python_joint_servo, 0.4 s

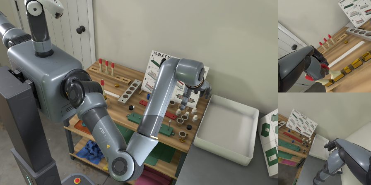R joints -28 66 66 130 88 -96 13, 355 -492 544, 0 0 -100, 100 0 0, 96, tips 17 -13 122, 29 106 123, 6 107 125, -18 107 121. L joints 0 100 -56 130 -8 -42 114, 409 359 193, 7 2 -100, -96 -26 -7, 6, tips 15 -32 123, 24 -55 125, 6 -55 124, -14 -43 56. Torso joints 835. Base. Camera -326 -771 1161, 60 47 -65, 66 -75 7
right.servo_j([-0.481, 1.145, 1.160, 2.263, 1.543, -1.676, 0.219])
right.gripper.move(0.096)
right.move_thumb(0.017, -0.013, 0.122)
right.move_index(0.029, 0.106, 0.123)
right.move_middle(0.006, 0.107, 0.125)
right.move_ring(-0.018, 0.107, 0.121)
left.servo_j([-0.004, 1.744, -0.970, 2.271, -0.137, -0.741, 1.987])
left.gripper.move(0.006)
left.move_thumb(0.015, -0.032, 0.123)
left.move_index(0.024, -0.055, 0.125)
left.move_middle(0.006, -0.055, 0.124)
left.move_ring(-0.014, -0.043, 0.056)
torso.move(0.835)
base.move(0.000, 0.000, 0.000)

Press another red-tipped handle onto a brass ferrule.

right.servo_j([-0.480, 1.147, 1.158, 2.263, 1.543, -1.675, 0.221])
left.servo_j([-0.004, 1.738, -0.972, 2.268, -0.137, -0.741, 1.983])
left.gripper.move(0.007)
left.move_thumb(0.015, -0.031, 0.123)
left.move_index(0.024, -0.056, 0.125)
left.move_middle(0.006, -0.056, 0.124)
left.move_ring(-0.013, -0.043, 0.056)
